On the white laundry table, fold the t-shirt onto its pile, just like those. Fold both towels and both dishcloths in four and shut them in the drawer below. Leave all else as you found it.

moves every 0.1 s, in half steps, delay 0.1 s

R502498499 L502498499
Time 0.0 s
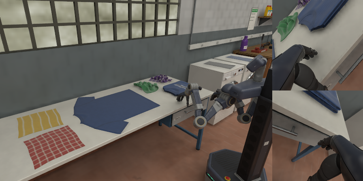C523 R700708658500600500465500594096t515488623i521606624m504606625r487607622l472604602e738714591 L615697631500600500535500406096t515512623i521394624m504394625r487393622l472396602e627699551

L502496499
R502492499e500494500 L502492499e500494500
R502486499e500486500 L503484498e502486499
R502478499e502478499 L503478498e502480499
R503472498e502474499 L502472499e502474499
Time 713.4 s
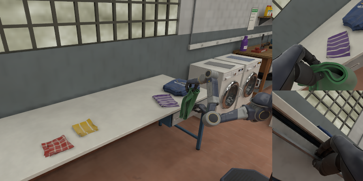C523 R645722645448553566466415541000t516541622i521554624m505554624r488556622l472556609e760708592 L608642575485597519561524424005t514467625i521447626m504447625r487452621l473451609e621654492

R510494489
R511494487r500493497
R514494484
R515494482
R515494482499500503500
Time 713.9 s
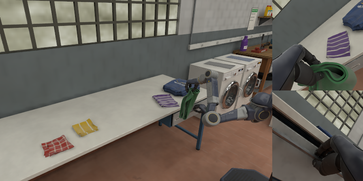C523 R647722643448553566466415541000t516541622i521555625m505554624r487556622l472556609e761709591 L608642575485597519561524424005t514467625i521447626m504447625r487452621l473451609e621654492

R520494479
R524494474
R525494471
R525494471
R526494470t503527487r501492497
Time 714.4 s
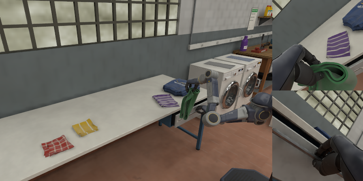C523 R651722637447553566466415541000t516541622i521554625m505554624r487556622l472556609e766711587 L608642575485597519561524424005t514467625i521447626m504447625r487452621l473451609e621654492

R526494470
R526494470
R525494471
R525494471
R526494470
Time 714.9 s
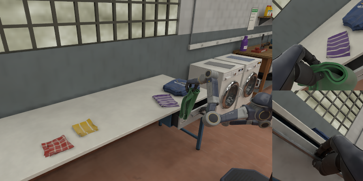C523 R657722630447553566466415541000t516541623i521554625m505554624r487556622l472556609e772714580 L608642575485597519561524424005t514467625i521447626m504447625r487452621l473451609e621654492

R526494470
R526494470
R526494470
R526494470
R526494470
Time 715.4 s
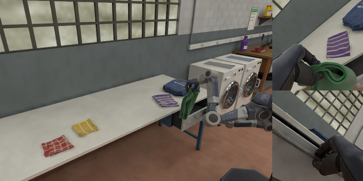C523 R663722623447553566466415541000t516541623i521554625m505554624r487556622l472556609e778716572 L608642575485597519561524424005t514467625i521447626m504447625r487452621l473451609e621654492

R526494470
R526494473
R526494473
R526496470
R526496470
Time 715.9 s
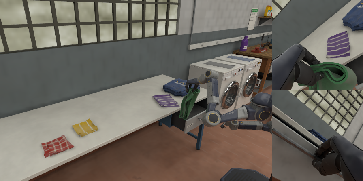C523 R669722616447553566466415541000t516541623i521554625m505554624r487555622l472556609e783717560 L608642575485597519561524424005t514467625i521447626m504447625r487452621l473451609e621654492

R527494472
R526494473t502527487r502492496e516494450
R517496482
hold
hold
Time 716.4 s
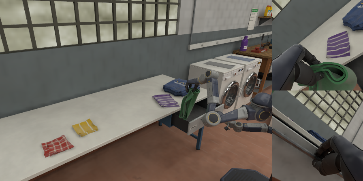C523 R673722610447553566466415541000t516541623i521554624m505553624r488555622l472556609e787716549 L608642575485597519561524424005t514467625i521447626m504447625r487452621l473451609e621654492

hold
R509496492
R517496485
R519496481
R517496482
R517494482
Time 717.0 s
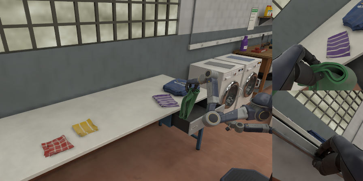C523 R675722607447553566466415541000t516541623i521554624m505553624r488555622l472556609e788715545 L608642575485597519561524424005t514467625i521447626m504447625r487452621l473451609e621654492

R517496482m500497499r500493497l500498499
R517496482
R517496482
R517494482
R517494482
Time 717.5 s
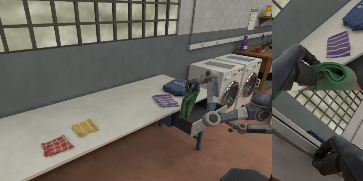C523 R679722603447553566466415541000t515541623i521554624m505553624r487555622l472556608e792713541 L608642575485597519561524424005t514467625i521447626m504447625r487452621l473451609e621654492

R518494484
R518496484
R517494482
R517494482
R517494482e512490481
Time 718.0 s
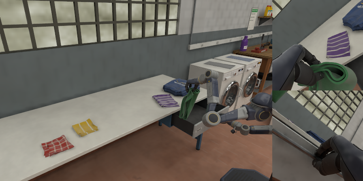C523 R682722599447553566466415541000t515541623i521554624m505553624r487555622l472556608e795711538 L608642575485597519561524424005t514467625i521447626m504447625r487452621l473451609e621654492

R518494484
R517494482
R517494482
R518494484
R518494484
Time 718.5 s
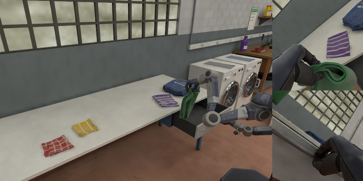C523 R685722595447553566466415541000t515541623i521554624m505553624r487555622l472556608e798709534 L608642575485597519561524424005t514467625i521447626m504447625r487452621l473451609e621654492

R517494482
R519494481
R520494483
R518494484t502527487m500497498r502492496
R518494484
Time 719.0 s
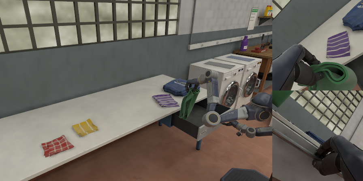C523 R689722590447553566466415541000t515541623i521554624m505553624r487555622l472556608e802707533 L608642575485597519561524424005t514467625i521447626m504447625r487452621l473451609e621654492

R518494484e511490487
R518494484r500493497l500498500
R517494482
R518494484
R518494484
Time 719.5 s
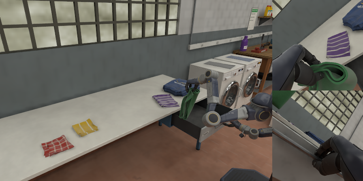C523 R692722586447553566466415541000t515541623i521554624m505553624r487555622l472556609e805705530 L608642575485597519561524424005t514467625i521447626m504447625r487452621l473451609e621654492

R518494484
R517494485
R513494490
hold
hold
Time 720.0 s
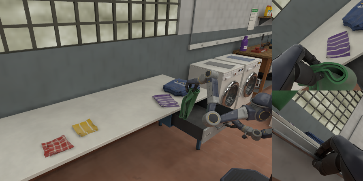C523 R695722582447553566466415541000t515540623i521554624m505553624r487555622l472556609e808703530 L608642575485597519561524424005t514467625i521447626m504447625r487452621l473451609e621654492

hold
Rt501514495i499492497m500499500r501496498l500499500
Rt501500500i500499500m500499500r500499500l500500501
Rt500499500i500501500m500502500r500502500l500502500
Rt500499500i500502500
hold
Rt499501499
